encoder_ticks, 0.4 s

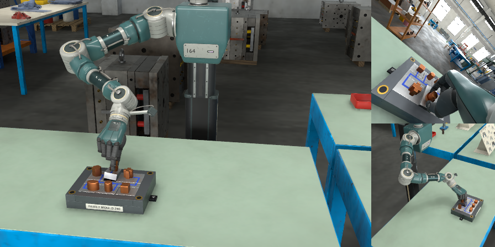R joints 60 54 -86 107 17 -57 75, 585 -184 81, 21 -6 -98, 98 1 21, 11, tips 14 28 124, 16 62 126, 7 45 63, -10 43 56, -22 42 51. Torso joints 745. Base. Camera 1720 230 698, -92 -15 -37, -17 99 1
2730,2661,1068,3261,2237,1402,2905,11,14,28,124,16,62,126,7,45,63,-10,43,56,-22,42,51,745,0,0,2048

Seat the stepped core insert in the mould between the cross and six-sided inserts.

2764,2661,1069,3203,2419,1456,2820,0,17,52,116,20,38,117,7,45,63,-10,43,56,-21,41,51,746,0,0,2048
